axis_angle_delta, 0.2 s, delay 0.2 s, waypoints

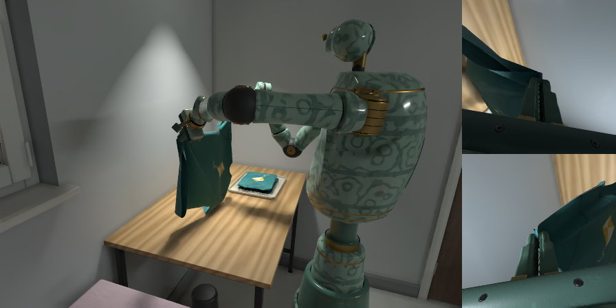R 528 -317 454, 74 -21 -64, -64 8 -77, 4. L 630 45 428, 64 -45 -63, 51 -37 78, 3. Base. Camera 165 1044 704, 25 -92 -30, -96 -26 2

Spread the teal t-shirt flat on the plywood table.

right position: -1.4 0.4 -1.2; rotation: -0.23 -0.97 -0.05 0.8; gripper: 0.6
left position: -1.4 0.4 -1.2; rotation: -0.18 -0.92 -0.35 0.7; gripper: 0.0
base: 0.0 0.0 0.0
